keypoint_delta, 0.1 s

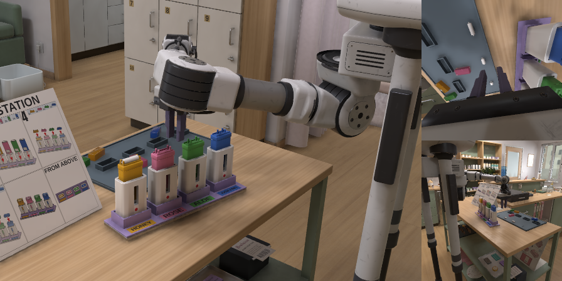R -64 578 1388, 0 100 0, 76 0 -65, 24. Base. Camera 702, 2 39 92, 100 -5 0

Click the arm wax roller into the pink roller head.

R516527546500500500501500501 B500500500
